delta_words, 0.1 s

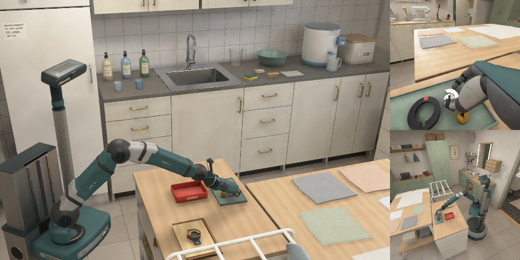R 176 1081 1631, 24 77 59, 90 5 -44, 18, tips 15 25 124, 15 70 126, 6 44 71. Base. Camera 1104, 0 42 91, 100 0 0

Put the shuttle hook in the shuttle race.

R down 1 tipaway 0 open 1t500500500i499502500m500500500 B500500500
